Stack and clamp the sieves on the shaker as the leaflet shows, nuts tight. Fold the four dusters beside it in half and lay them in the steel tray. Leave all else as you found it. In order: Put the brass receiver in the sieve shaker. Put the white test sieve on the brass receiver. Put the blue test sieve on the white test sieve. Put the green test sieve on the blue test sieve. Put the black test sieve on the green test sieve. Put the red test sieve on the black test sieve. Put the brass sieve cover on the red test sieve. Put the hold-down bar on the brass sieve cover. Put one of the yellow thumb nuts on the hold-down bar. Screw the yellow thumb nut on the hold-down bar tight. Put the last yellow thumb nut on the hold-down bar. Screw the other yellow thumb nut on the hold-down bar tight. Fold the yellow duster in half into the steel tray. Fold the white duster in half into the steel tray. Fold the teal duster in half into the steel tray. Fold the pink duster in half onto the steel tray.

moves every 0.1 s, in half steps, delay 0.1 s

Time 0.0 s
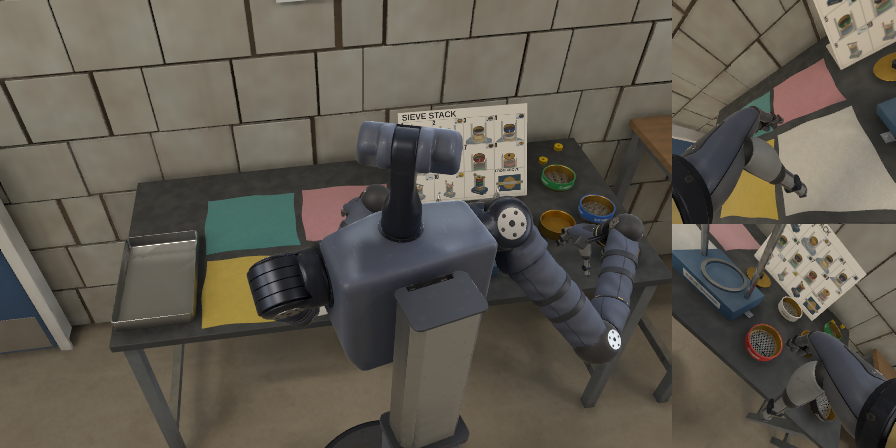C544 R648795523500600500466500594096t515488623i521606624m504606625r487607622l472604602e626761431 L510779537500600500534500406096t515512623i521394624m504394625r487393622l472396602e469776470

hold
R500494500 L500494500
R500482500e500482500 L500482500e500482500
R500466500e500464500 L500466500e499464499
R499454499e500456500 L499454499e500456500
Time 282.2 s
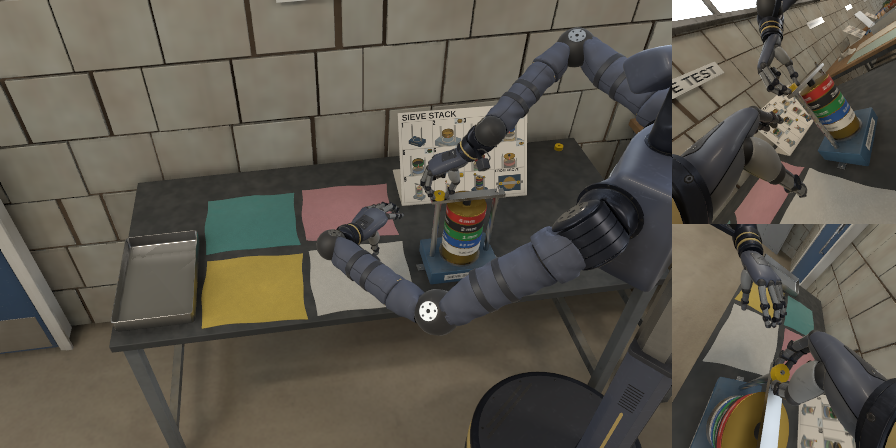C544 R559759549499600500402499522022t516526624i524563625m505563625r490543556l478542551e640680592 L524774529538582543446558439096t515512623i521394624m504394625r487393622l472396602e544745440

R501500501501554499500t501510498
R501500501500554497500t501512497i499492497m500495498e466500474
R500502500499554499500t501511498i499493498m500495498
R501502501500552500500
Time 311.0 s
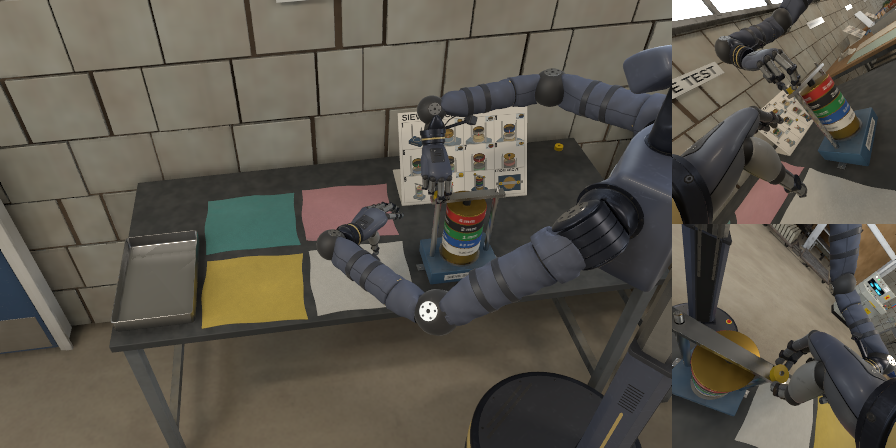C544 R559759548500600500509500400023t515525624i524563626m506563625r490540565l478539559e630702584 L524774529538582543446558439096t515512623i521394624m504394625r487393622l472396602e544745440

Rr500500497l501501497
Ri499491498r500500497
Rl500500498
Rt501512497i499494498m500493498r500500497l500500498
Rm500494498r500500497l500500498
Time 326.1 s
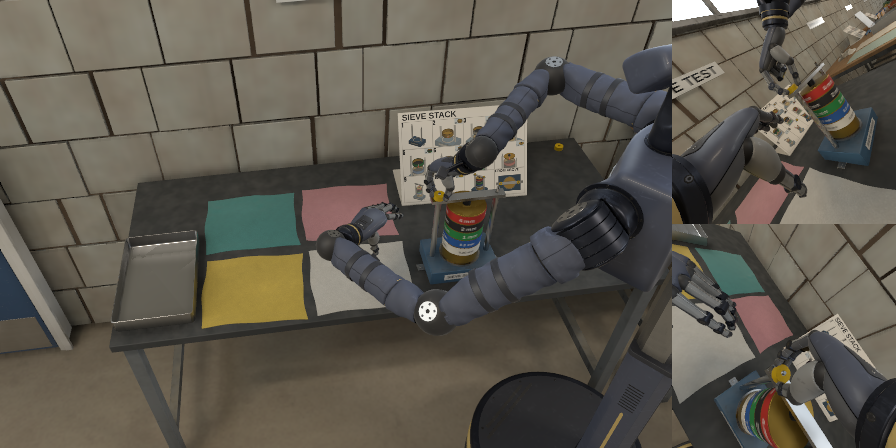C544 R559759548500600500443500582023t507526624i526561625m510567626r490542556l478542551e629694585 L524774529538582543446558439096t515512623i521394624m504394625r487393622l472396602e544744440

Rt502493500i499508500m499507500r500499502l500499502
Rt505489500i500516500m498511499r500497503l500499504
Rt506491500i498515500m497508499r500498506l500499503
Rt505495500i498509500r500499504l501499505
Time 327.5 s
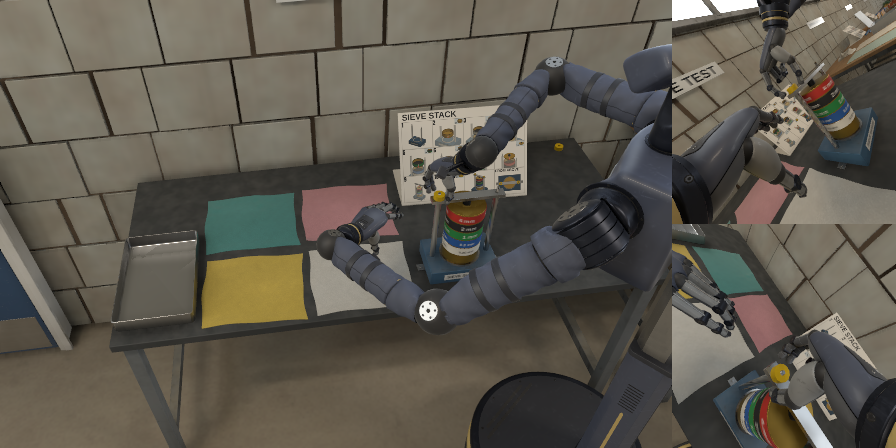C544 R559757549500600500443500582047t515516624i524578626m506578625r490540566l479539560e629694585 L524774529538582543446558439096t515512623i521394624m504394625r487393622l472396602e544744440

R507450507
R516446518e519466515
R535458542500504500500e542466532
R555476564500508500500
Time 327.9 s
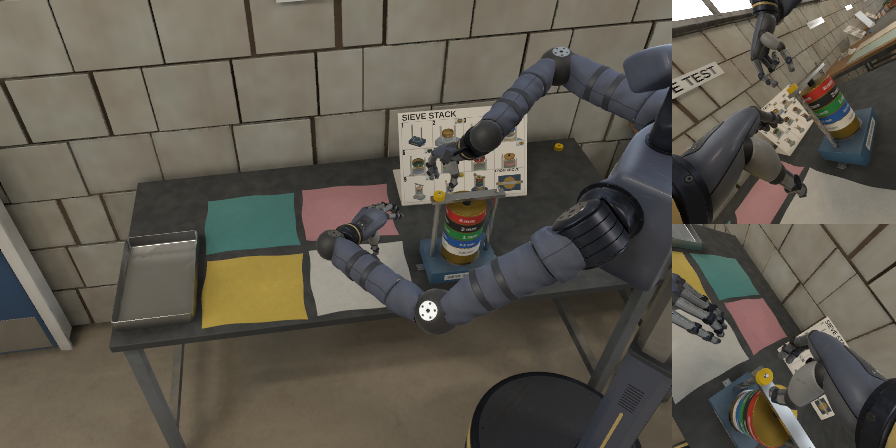C544 R563747553500600501444499583047t515516624i524578626m506578625r490540566l479539560e634687589 L524775529538582543446558439096t515512623i521394624m504394625r487393622l472396602e544745440

R564490574500508500500
R564496577499508499500
R564498577499508499500e580496541
R563498573500506500500e583494536
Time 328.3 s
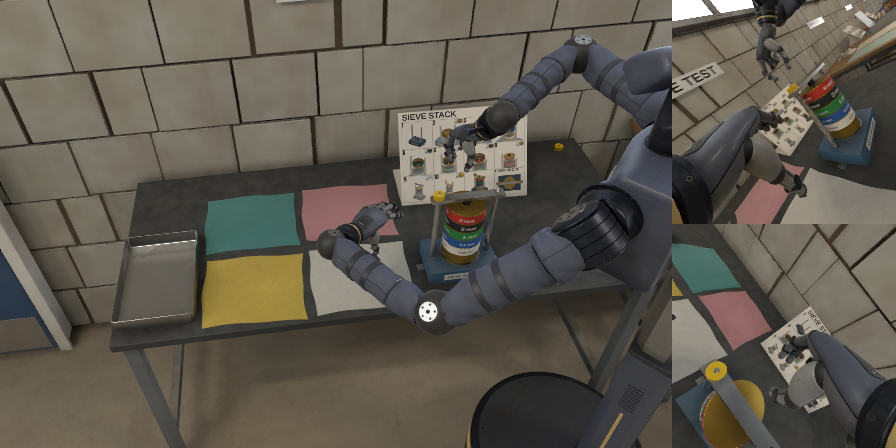C544 R577746571500600500450500587047t515516624i524578626m506578625r490540566l479539560e652686600 L524774529538582543446558439096t515512623i521394624m504394625r487393622l472396602e544745440

R563498573500506500500e586496530
R564498574501508499500e586498524
R563496576501508499500e588500520
R564498574500508500500e591502515
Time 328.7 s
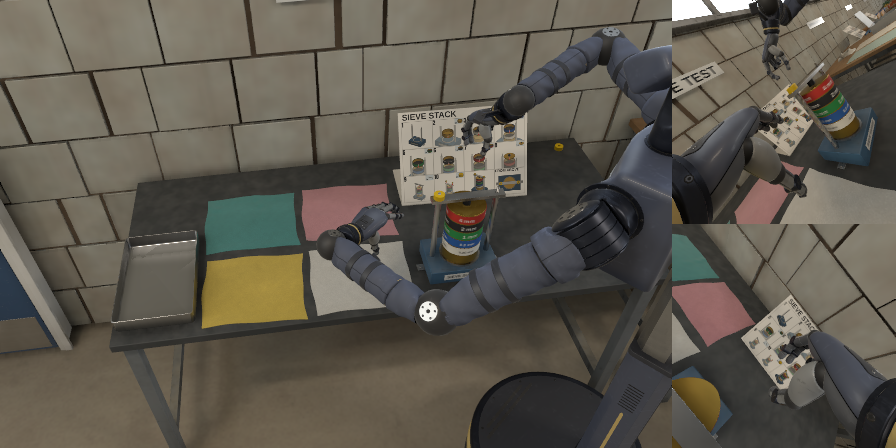C544 R591745587500600500455500589047t515516624i524578626m506578625r490540566l479539560e672686606 L524774529538582543446558439096t515512623i521394624m504394625r487393622l472396602e544745440

R568502570500508500500e592504509
R573504566500510500500e592508503
R576506561500512500500e589510498
R579510558500514500500e590510492
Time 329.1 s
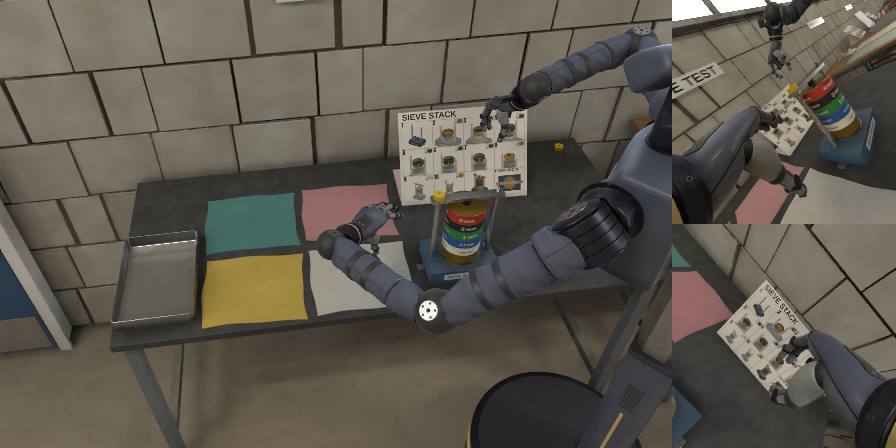C544 R607746602500600500461500592047t515516624i524578626m506578625r490540566l479539560e692687607 L524774529538582543446558439096t515512623i521394624m504394625r487393622l472396602e544744440

R579512555500514500500e584508486
R579512555501514499500
R579510555501512499500
R581512557500512500500
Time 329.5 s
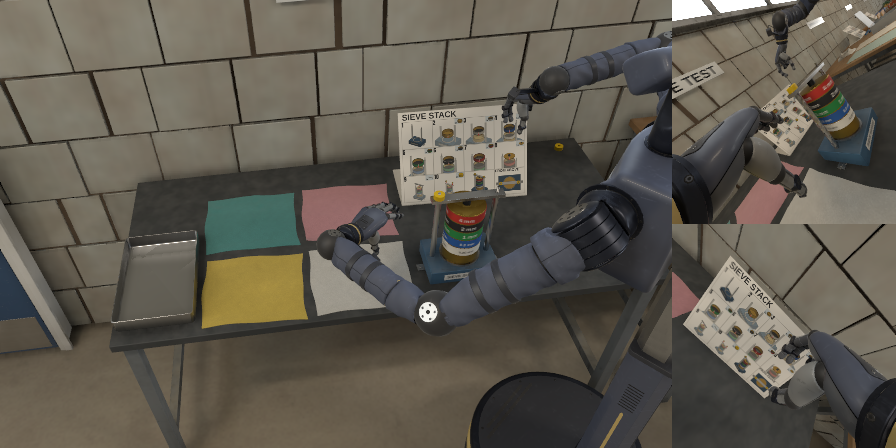C544 R624749615500600501471499596047t515516624i524578626m506578625r490540566l479539560e712690603 L524774529538582543446558439096t515512623i521394624m504394625r487393622l472396602e543745439

R581512557500514500500
R579510555500514500500
R579510555500514500500e561506466
R581512557501514499500e556504466
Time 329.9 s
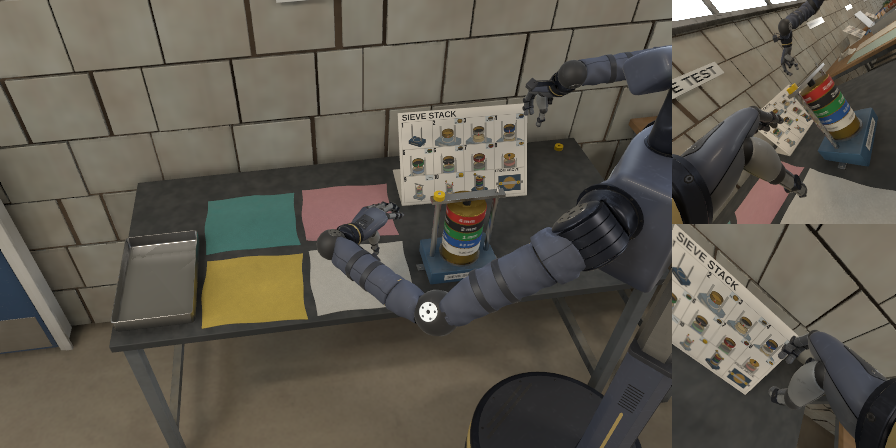C544 R642751627499600500481500598047t515516624i524578626m506578625r490540566l479539560e728693596 L524774529538582543446558439096t515512623i521394624m504394625r487393622l472396602e544745440

R579512555501512499500
R579512555500514500500
R578514557500516500500
R575518559500516500500
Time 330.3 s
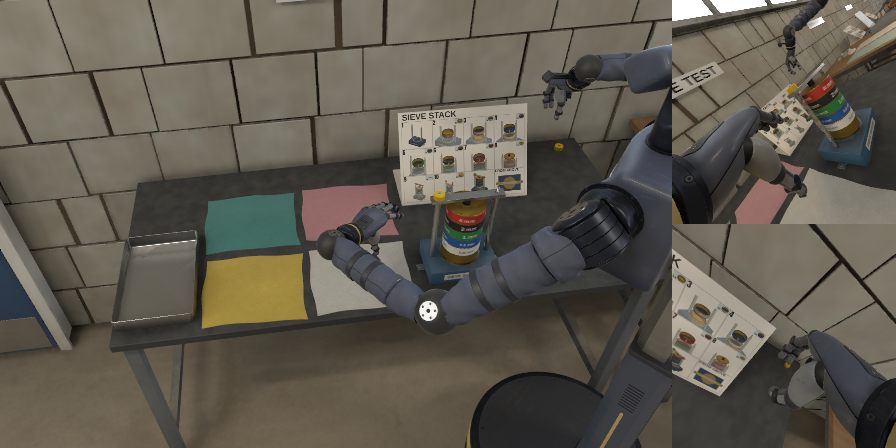C544 R660754640500600500492500600047t515516624i524578626m506578625r490540566l479539560e738694589 L524774529538582543446558439096t515512623i521394624m504394625r487393622l472396602e544745440

R566530562500514500500
R557542564500512500500
R549554564501512499500
R543560563501514499500
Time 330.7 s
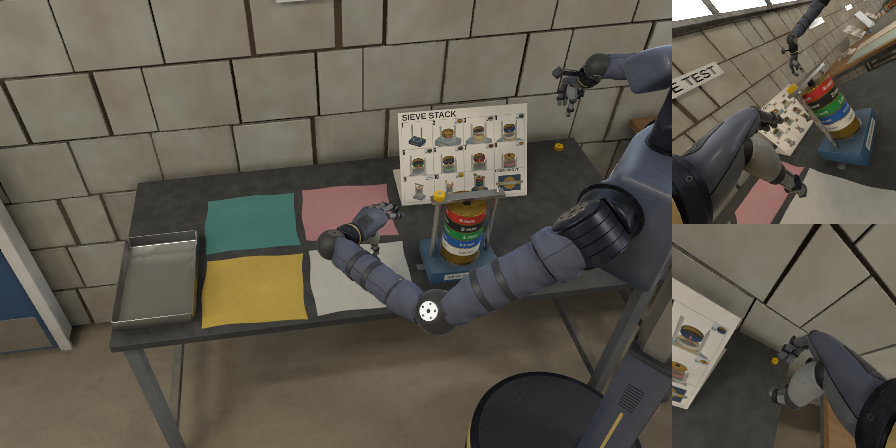C544 R673763654500600500502500600047t515516624i524578626m506578625r490540566l479539560e739695587 L524774529538582543446558439096t515512623i521394624m504394625r487393622l472396602e544745440

R542560565500514500500
R539560564501514501500
R539560564503514500500
R539560562501514499500e459506532
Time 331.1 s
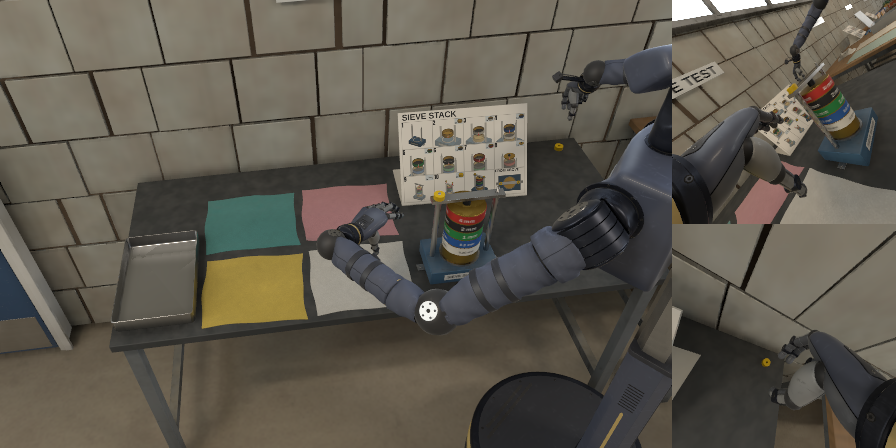C544 R682776669500600500513500599047t515516624i524578626m506578625r490540566l479539560e733696592 L524774529538582543446557439096t515512623i521394624m504394625r487393622l472396602e544745440

R535554557500512500500
R528544553503510500500
R524536535501508499500
R516524524500506500500
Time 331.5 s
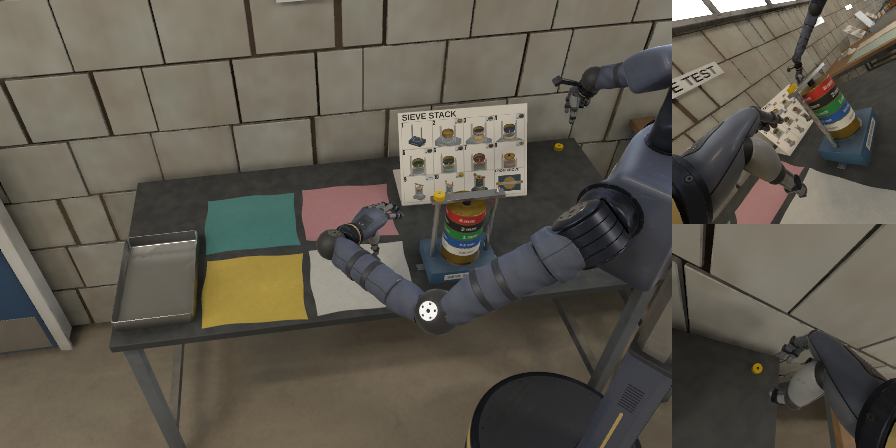C544 R688786679500600500520500598047t515516624i524578626m506578625r490540566l479539560e726698597 L524774529538582543446557439096t515512623i521394624m504394625r487393622l472396602e544745440

R508512512
hold
hold
hold
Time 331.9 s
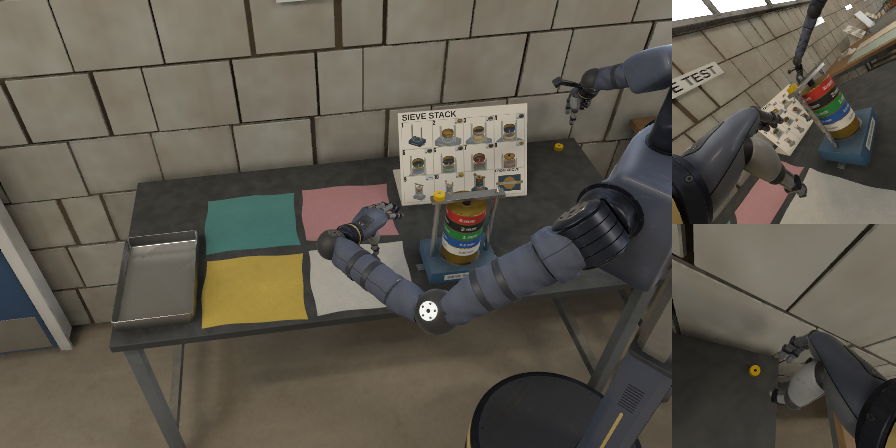C544 R690789681500600500522500598047t515516624i524578626m506578625r490540566l479539560e722699598 L524774529538582543446558439096t515512623i521394624m504394625r487393622l472396602e544745440

hold
R499504501 L500504500
R500514500e499512501 L500514500e500514500
R499530499e500528500 L500530500e499532499
R499542499e500542500 L500544500e500544500
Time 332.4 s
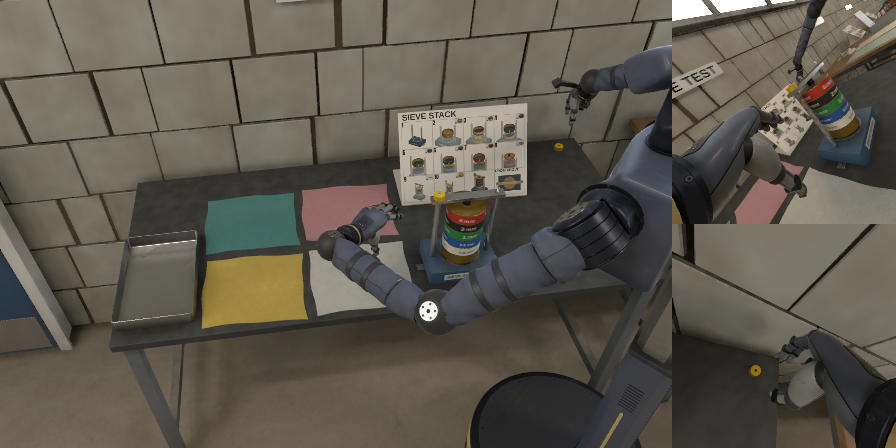C544 R690791681500600500522500598047t515516624i524578626m506578625r490540566l479539560e722702598 L524777529538582543446558439096t515512623i521394624m504394625r487393622l472396602e544748440

R499550501e496548501 L500552500e501546501
R501552501e496548501 L500552500e503544503
R500544500e499542501 L500544500e501542501
R501540499e500540500 L500540500e500540500
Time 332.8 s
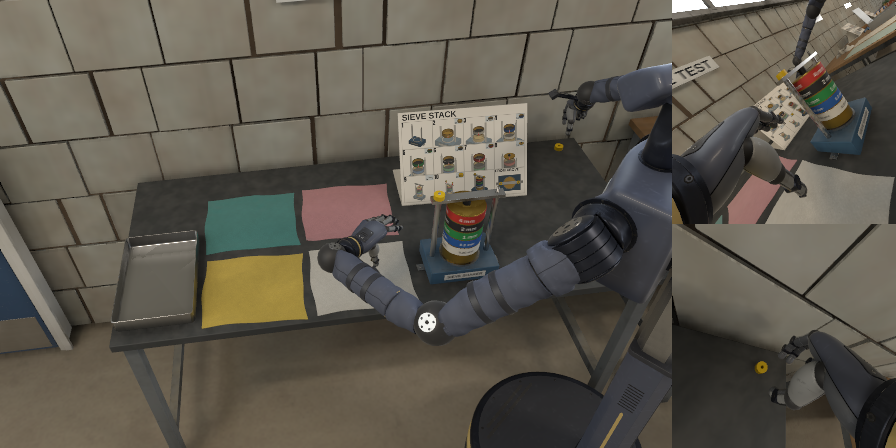C544 R690802681500600500522500598047t515516624i524578626m506578625r490540566l479539560e721712599 L524788529538582543446558439096t515512623i521394624m504394625r487393622l472396602e544758440

R499540499e500540500 L500540497e499540499
R500538500e501540499 L499538499e499540499
R500538500e501540499 L500538500e499542499
R501534499e506540497 L500532500e499540499
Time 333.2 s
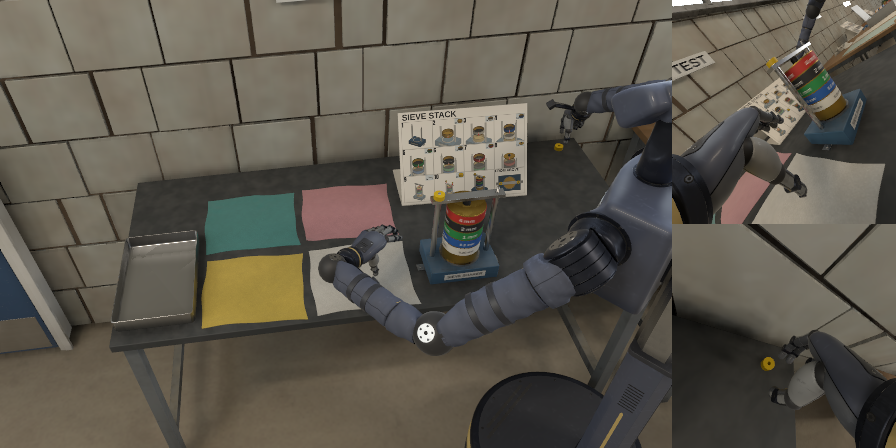C544 R690811681500600500522500598047t515516624i524578626m506578625r490540566l479539560e721722599 L524797529538582543446558439096t515512623i521394624m504394625r487393622l472396602e544767440

R500520500e507530496 L500520500e497530497
R500506500e503510497
hold
hold
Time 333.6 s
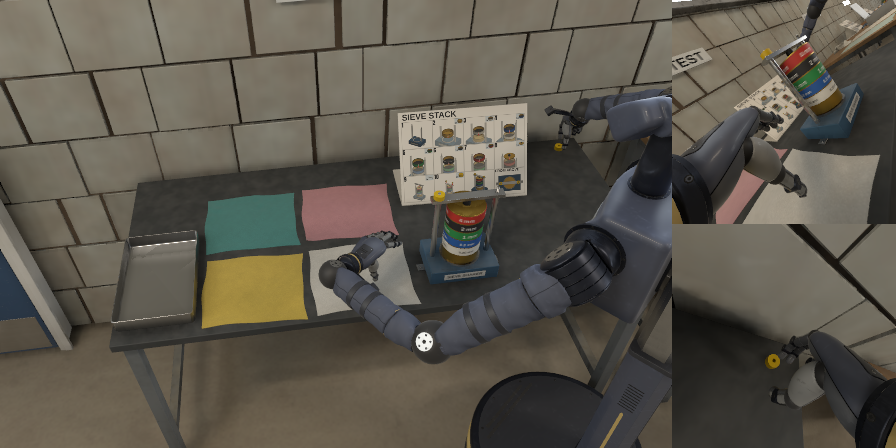C544 R690815681500600500522500598047t515516624i524578626m506578625r490540566l479539560e722725598 L524800529538582543446557439096t515512623i521394624m504394625r487393622l472396602e543771440

hold
hold
R501506510
R503510519
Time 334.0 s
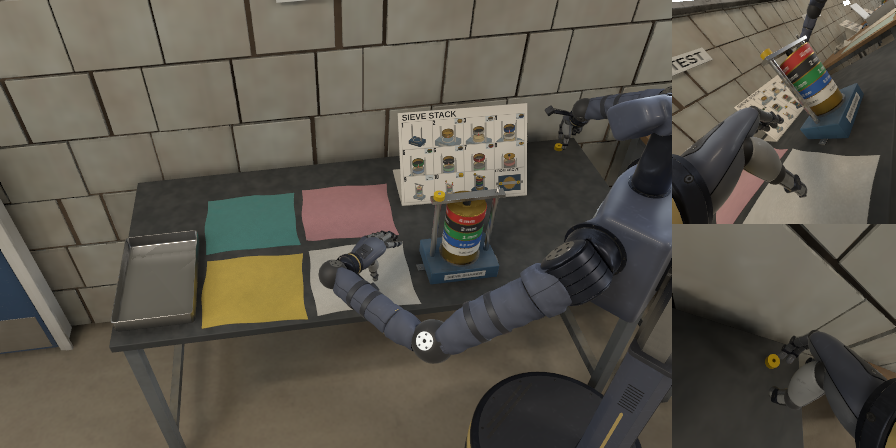C544 R690815681500600500522500598047t515516624i524578626m506578625r490540566l479539560e721725599 L524801529538582543446557439096t515512623i521394624m504394625r487393622l472396602e544770440

R504516529
R505520536
R504528531
R503532524503502500500
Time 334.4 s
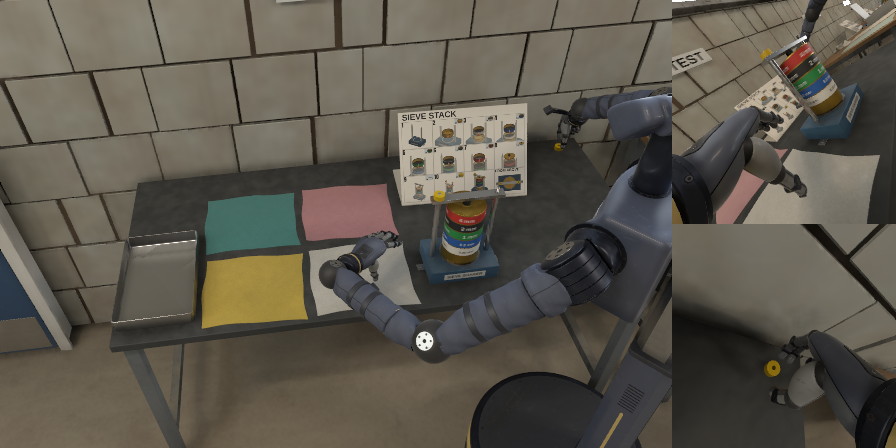C544 R691819688500600500522500598047t515516624i524578626m506578625r490540566l479539560e714730602 L524801529538582543446557439096t515512623i521394624m504394625r487393622l472396602e544770440

R501530513
R501526504
R501520501
R501514499
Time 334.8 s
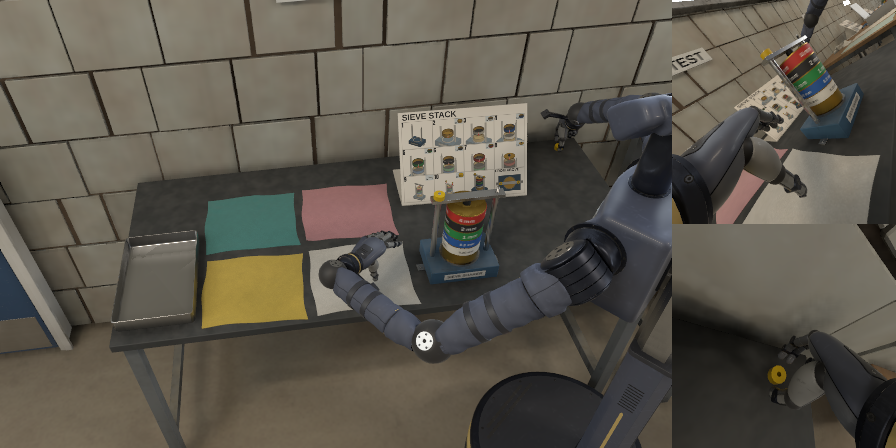C544 R691825690500600501522500597047t515516624i524578626m506578625r490540566l479539560e709734602 L524801529538582543446557439096t515512623i521394624m504394625r487393622l472396602e544770440

R499506499
hold
hold
Rt500504500i500494500m500495500
hold
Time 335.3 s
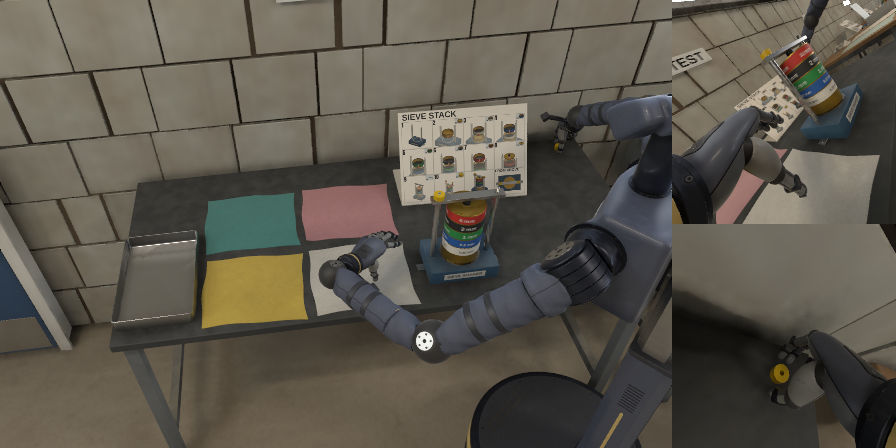C544 R691826690500600501522499597047t515516624i524577626m506578625r490540566l479539560e709735602 L524801529538582543446558439096t515512623i521394624m504394625r487393622l472396602e544770440

Rt500504500i500494500
Rt500504500i500494499m500495500
Ri500494499
Rt500504500i500494500m500496500
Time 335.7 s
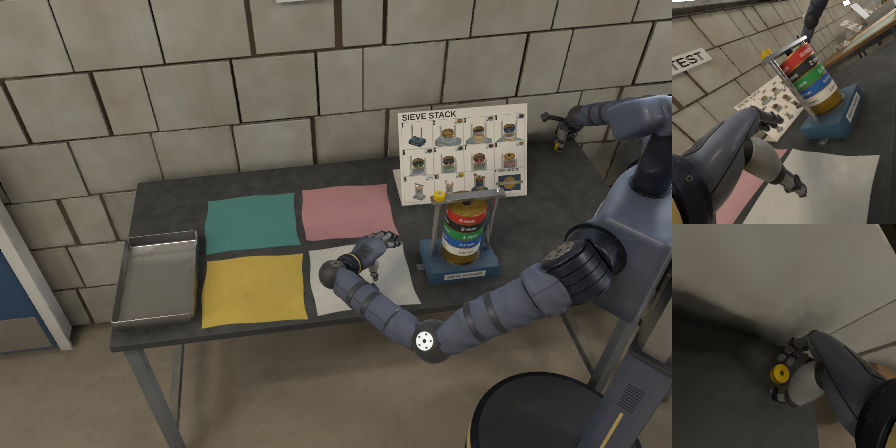C544 R691826690500600501522499597036t515519624i524570625m506572625r490540566l479539560e709734602 L524801529538582543446558439096t515512623i521394624m504394625r487393622l472396602e544770440

Rt500504500m500496500
Rt500504500i500496500m500496500
Rt500505500i500495500m500496500
Rt500505500i500495500m500496500
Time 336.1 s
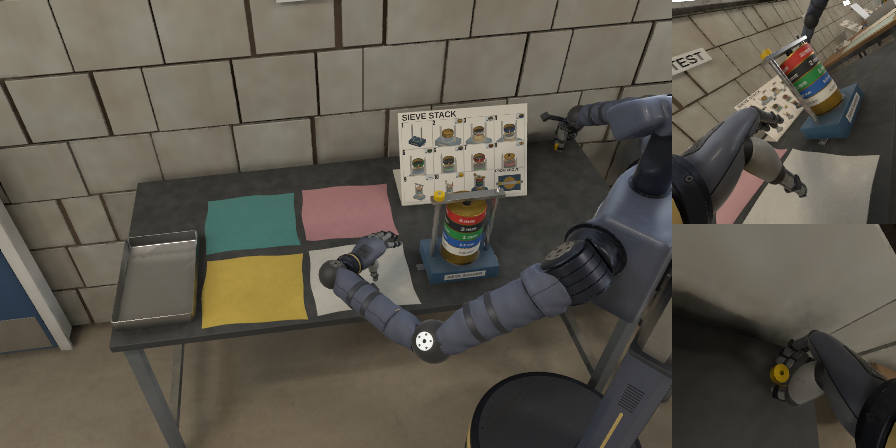C544 R691826690500600501522499597028t515522624i524564625m506567625r490540566l479539560e709734602 L524801529538582543446558439096t515512623i521394624m504394625r487393622l472396602e544770440

Rt500506500i500495500m500496500
Rt500501500i499500500m500496500
Rm500495500
Rt501508498i499496499m500499499
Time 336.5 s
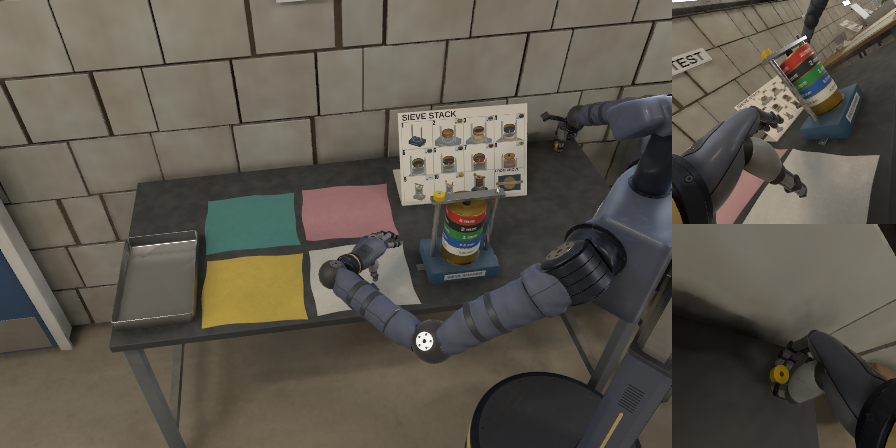C544 R691826690500600501522499597024t515524625i524562626m506563625r490540566l479539560e709734602 L524801529538582543446558439096t515512623i521394624m504394625r487393622l472396602e544770440

Rt501514497i499492498m500497498r500501498l500500498
R500502500t501518495i499491497m500495497r500500497l501500497
Rt501517496
Rr500500497l501501497
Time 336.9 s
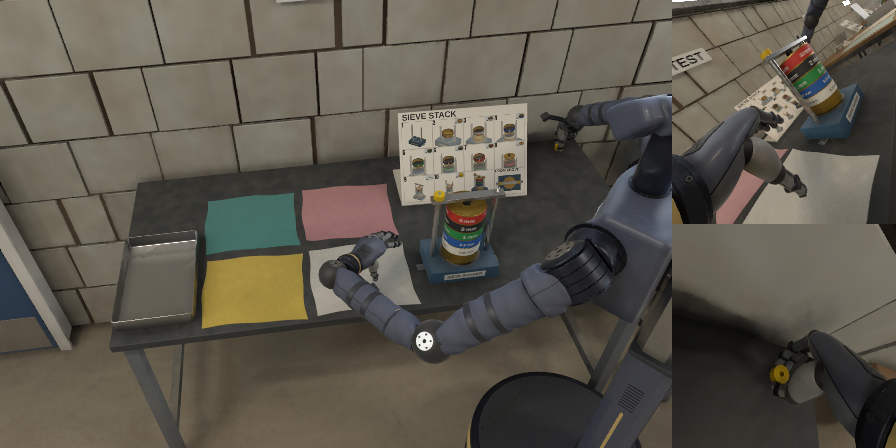C544 R691826690500600501522499597021t515525624i524561625m506563625r490540564l479539557e709735602 L524801529538582543446558439096t515512623i521394624m504394625r487393622l472396602e544770440

Rm500494498r500500497
Rl500500498
Rr500500497l500500498
R500496500
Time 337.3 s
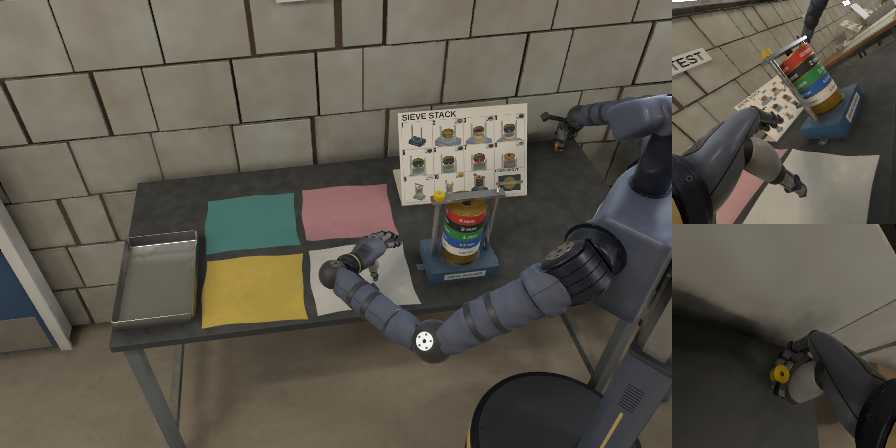C544 R691826690500600501522499597021t515525624i524561625m506563625r490540560l479540555e709735602 L524801529538582543446558439096t515512623i521394624m504394625r487393622l472396602e544770440

R500486500i499492498r500501497l500501498
R500472497
R499458493
R501456483500494500500r500501499l500501498
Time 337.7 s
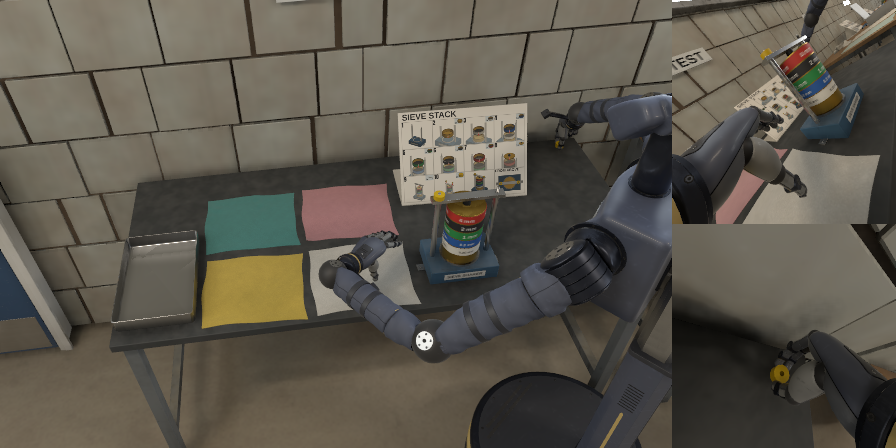C544 R691821690500600501522499597021t515526624i524561626m506563625r490541558l478541553e713731602 L524801529538582543446557439096t515512623i521394624m504394625r487393622l472396602e544770440

R499464472499482501500
R498472462499474501500
R498476456500468500500r499501499
R498478450500466500500
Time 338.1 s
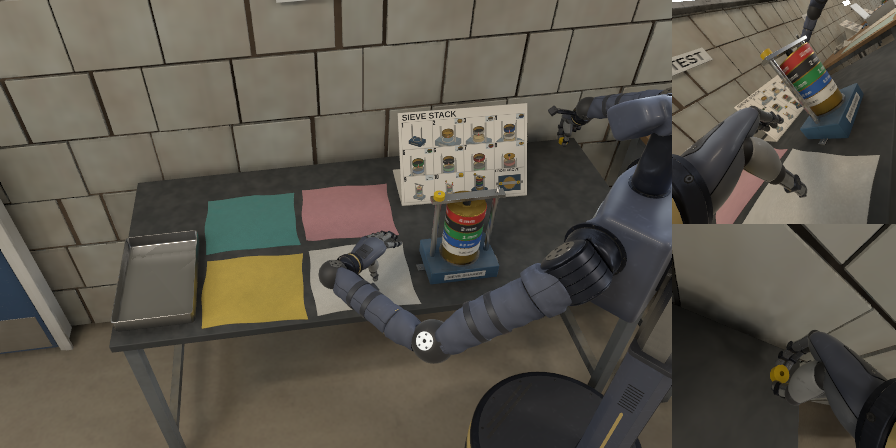C544 R691815683500600501508499600021t515526624i524561626m506563625r490542557l478542551e722726599 L524801529538582543446558439096t515512623i521394624m504394625r487393622l472396602e544770440

R497478449500466500500
R496476445499468501500
R493476439499468501500
R492480440499466501500
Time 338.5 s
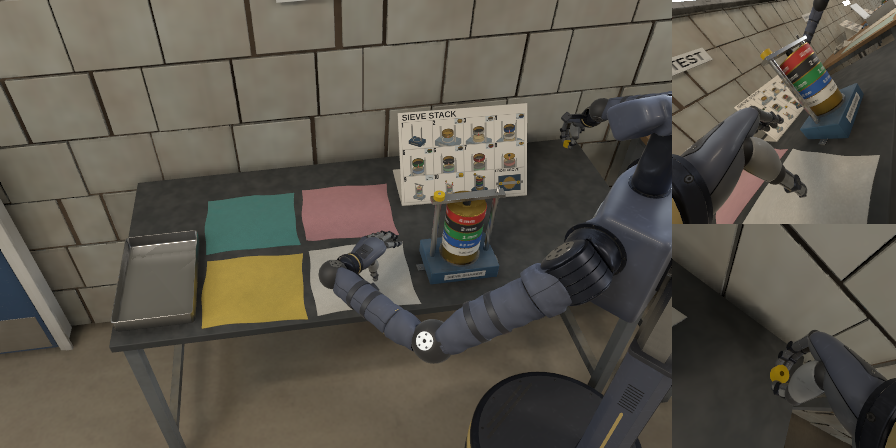C544 R690809671500600501482499598021t515526624i524561626m506563625r489542556l478542551e734723591 L524801529538582543446558439096t515512623i521394624m504394625r487393622l472396602e544770440

R490484447500466500500e537498467
R488488454500466500500e530500473
R487492455499466501500e524500473 L500500500
R484494455499468501500e520498477
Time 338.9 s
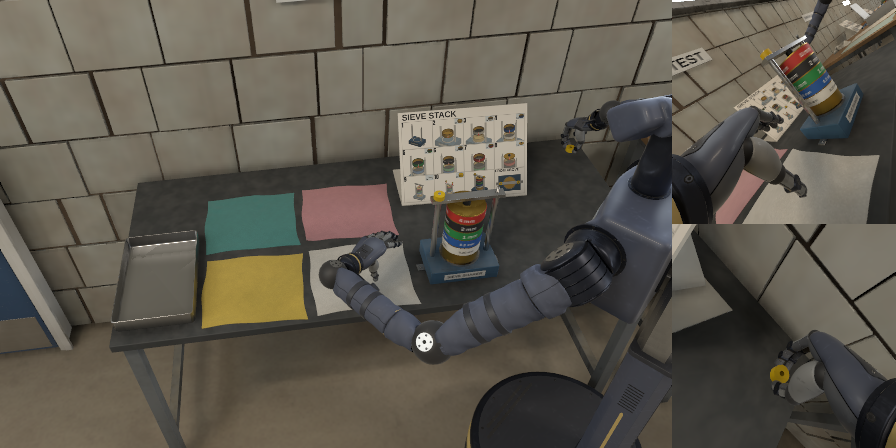C544 R687806659500600501455499589021t515526624i524561626m506563625r489542556l478542551e745722582 L524801529538582543446558439096t515512623i521394624m504394625r487393622l472396602e543771439

R484494452499468501500e518500478
R483494451500466500500e518500478
R483494451500466500500
R483494451497468500500
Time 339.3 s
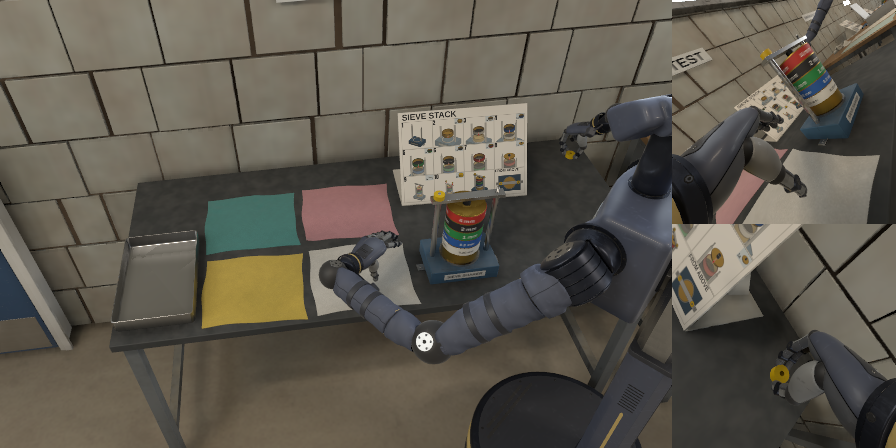C544 R684805648500600501434499575021t515526624i524561626m506563625r489542556l478542551e749721578 L524801529538582543446558439096t515512623i521394624m504394625r487393622l472396602e544771440

R483494451497468500500
R483494451500466500500
R483492451500466500500
R484492455500468500500
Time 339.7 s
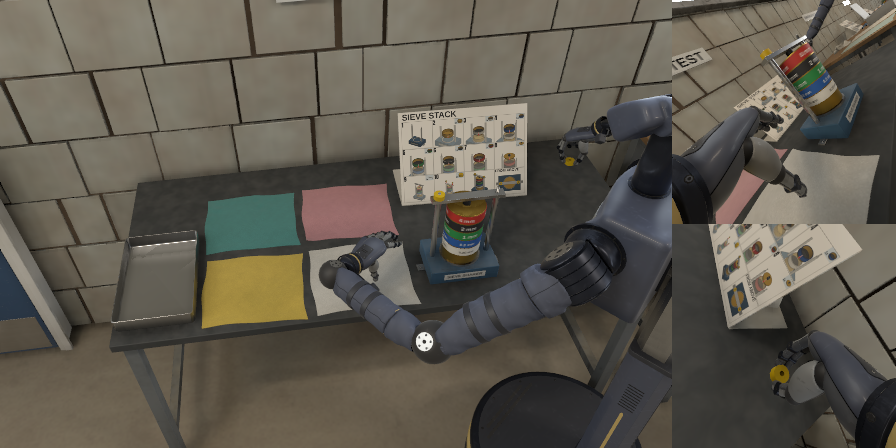C544 R680803637500600500417500556021t515526624i524561626m506563625r489542556l478542551e752721574 L524801529538582543446558439096t515512623i521394624m504394625r487393622l472396602e544771440

R485494460500472500500
R489496467499478501500
R494498476499484501500
R495498486500490500500
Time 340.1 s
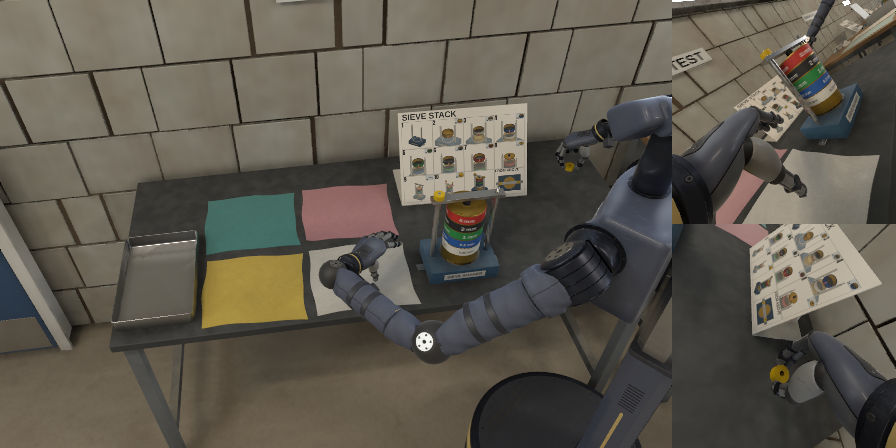C544 R677802630499600500409499540021t515526624i524561626m506563625r489542556l478542551e753721572 L524801529538582543446558439096t515512623i521394624m504394625r487393622l472396602e544771440

R497500494
Rt502515496m499493497r500501499
R500500500
hold
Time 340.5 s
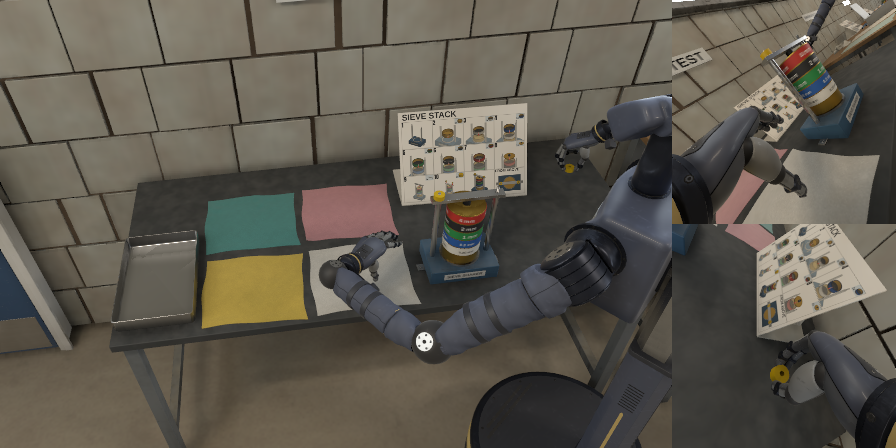C544 R677802629500600500408499539021t515526624i524561626m506563625r490543556l478542551e753721572 L524801529538582543446558439096t515512623i521394624m504394625r487393622l472396602e544771440

R500496500 L500498500
R500490500e501496499 L500490500e500492500
R500480500e500484500 L500478500e500480500
R500470500e500470500 L499470499e500468500
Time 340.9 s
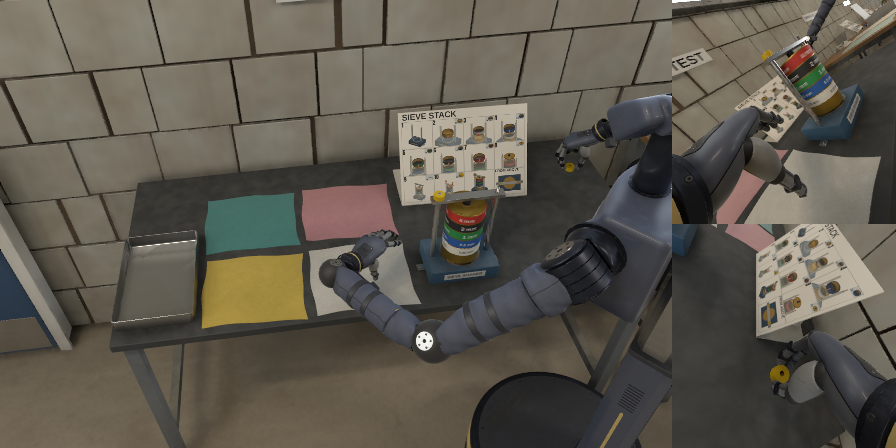C544 R677800629500600500408500539021t515526624i524561626m506563625r490543556l478542551e753720572 L524798529538582543446558439096t515512623i521394624m504394625r487393622l472396602e543769439

R501460499e500462500 L500462497e500462500
R500452500e501460499 L501452499e499458499
R500450500e501460499 L500450500e499458499
R500456500e501460499 L500456500e500460500
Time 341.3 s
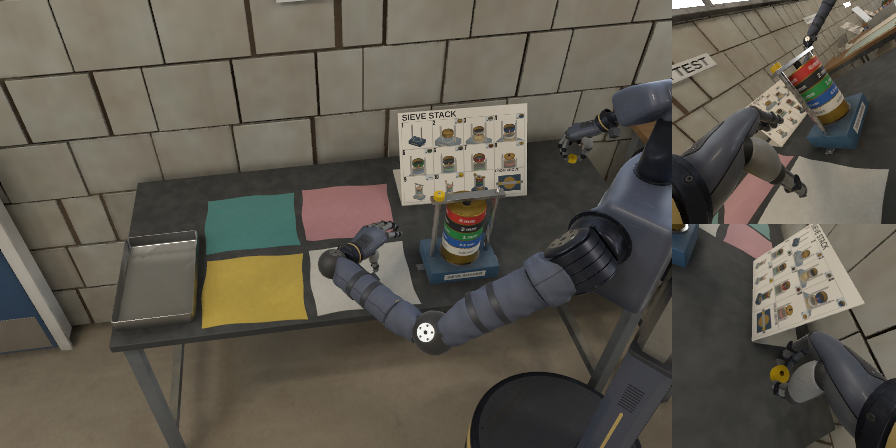C544 R677790629500600500408499539021t515526624i524561626m506563625r490543556l478542551e754711572 L524788529538582543446558439096t515512623i521394624m504394625r487393622l472396602e543760439

R501460499e500460500 L500460500e500460500
R500460500e500460500 L500460500e500460500
R499460499e500460500 L500460500e500460500
R499462499e499460501 L500462500e500460500
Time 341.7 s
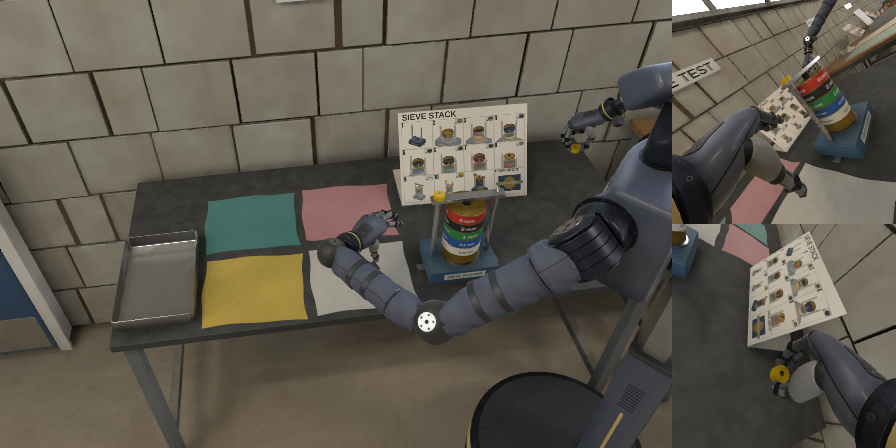C544 R677781629500600500408499539021t515526624i524561626m506563625r490543556l478542551e754702571 L524779529538582543446557439096t515512623i521394624m504394625r487393622l472396602e543751439

R500460500e500460500 L500460500e500460500
R500460500e500460500 L500460500e500460500
R501460499e500460500 L500460500e500460500
R501460499e500460500 L501460499e500460500
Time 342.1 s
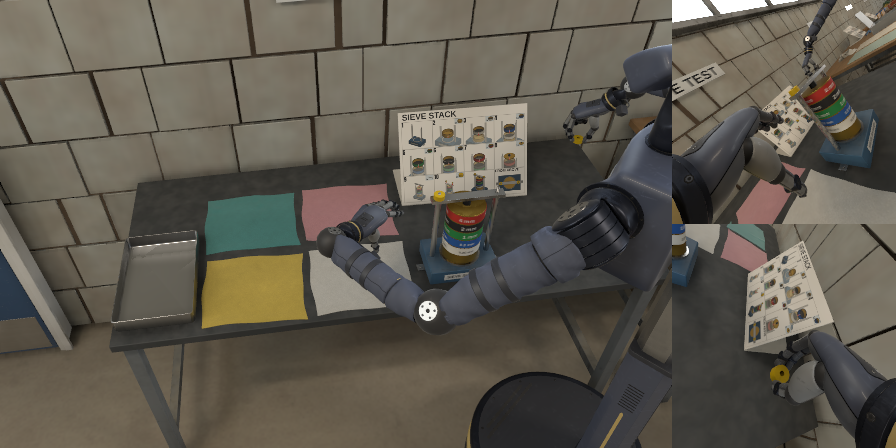C544 R677772629500600500408499539021t515526624i524561626m506563625r490543556l478542551e754693571 L524770529538582543446557439096t515512623i521394624m504394625r487393622l472396602e543742439

R500458500e500460500 L501458499e500460500
R500460500e499460501 L500460500e500460500
R500462500e499460501 L500462500e500460500
R500460500e499460501 L500460500e500460500
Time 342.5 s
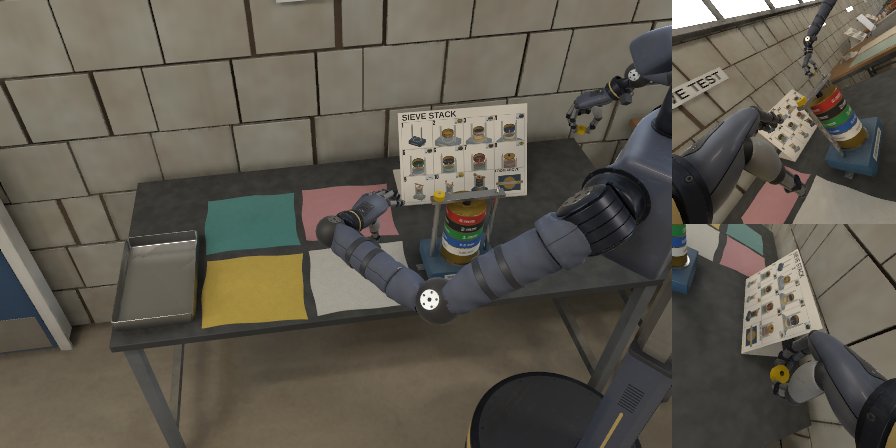C544 R677763629500600500408500539021t515526624i524561626m506563625r490543556l478542551e754684571 L524761529538582543446558439096t515512623i521394624m504394625r487393622l472396602e543733439

R500460500e500460500 L500460500e500460500
R500460500e500462500 L500462500e500460500
R500460500t500515497i498491497e499462501 L499462499e501460501
R500464500e499458501 L499464499e501460501
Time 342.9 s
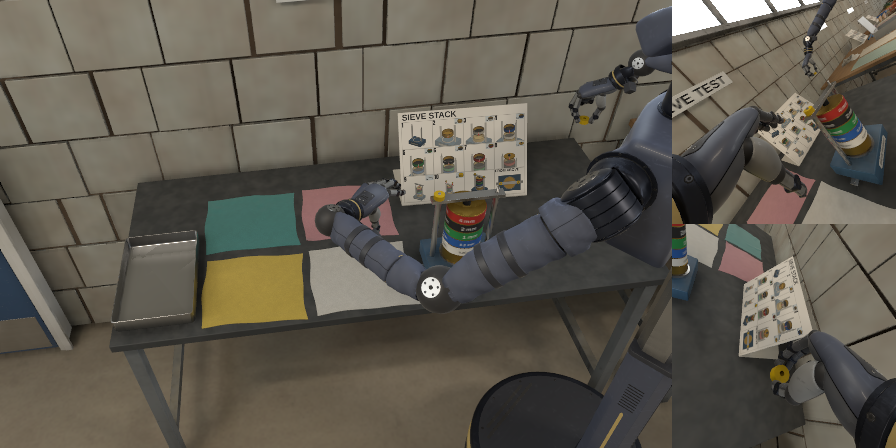C544 R677754629500600500408500539021t515526624i524561626m506563625r490543556l478542551e754676572 L524753529538582543446557439096t515512623i521394624m504394625r487393622l472396602e543724439

R500472500e497458505 L500472500e503462503
R500482500e498472504 L501482501e501474501
R500492500 L500492500e500490500
hold
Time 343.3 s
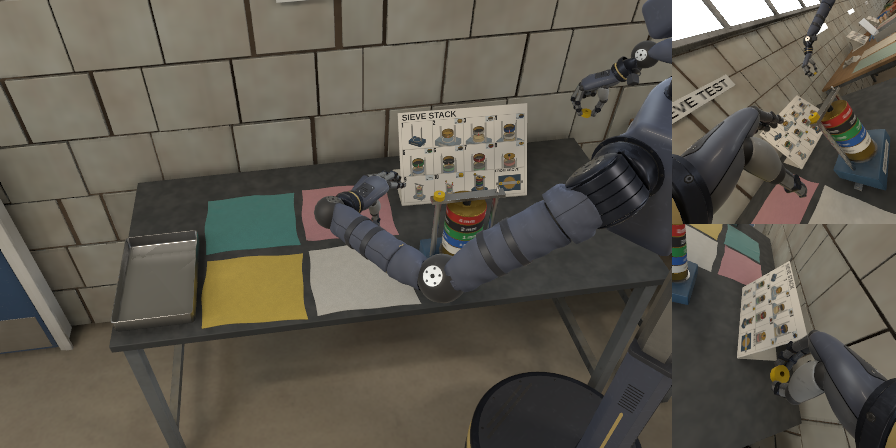C544 R677750629500600500408499539021t514526625i524560626m506563625r490543556l478542551e753669572 L524748529538582543446557439096t515512623i521394624m504394625r487393622l472396602e544718440

hold
hold
hold
R492496494500492500500
R484496488500486500500
